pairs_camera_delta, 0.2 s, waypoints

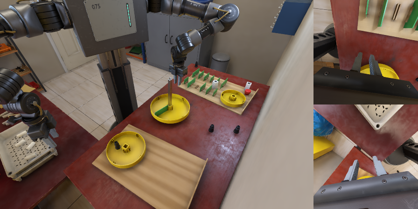R -428 147 652, 5 74 68, -29 -64 72, 42. L 134 -143 1016, 5 74 68, 70 46 -55, 22. Base. Camera 679, -5 -73 -68

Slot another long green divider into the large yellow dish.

R: position x=+0 y=+0 z=+0 | L: position x=+45 y=-21 z=+20 rotation rx=-0.1 ry=-1.1 rz=-1.0 | base forward=+0 left=+0 turn_left=+0.0
